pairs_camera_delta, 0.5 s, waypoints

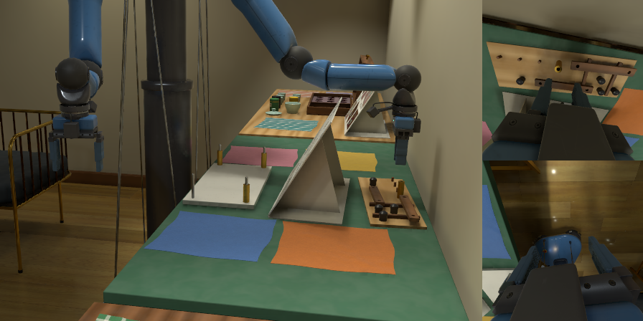R -398 12 1425, -2 97 26, -100 -2 -1, 94. L 447 -6 1643, -2 97 25, -18 24 -95, 40. Base. Camera 1338, 2 -97 -26

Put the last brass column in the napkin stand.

R: position x=+0 y=+0 z=+0 | L: position x=+12 y=+51 z=+23 rotation rx=+0.7 ry=-3.4 rz=-1.0 | base forward=+0 left=+0 turn_left=+0.0
